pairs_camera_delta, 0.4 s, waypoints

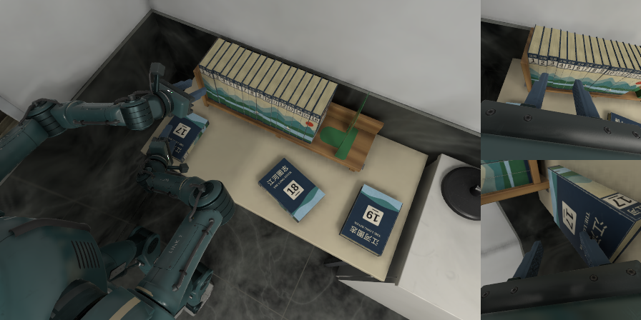R -245 -84 991, 12 -69 71, 2 72 70, 61. L -126 -202 788, 52 -47 72, 82 51 -26, 41. Base. Camera 1695, -7 -38 -92

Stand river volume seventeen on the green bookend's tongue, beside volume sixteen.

R: position x=-17 y=+31 z=-6 rotation rx=-0.6 ry=+0.0 rz=+0.2 grip=+1 | L: position x=+0 y=+0 z=+0 | base forward=+0 left=+0 turn_left=+0.0
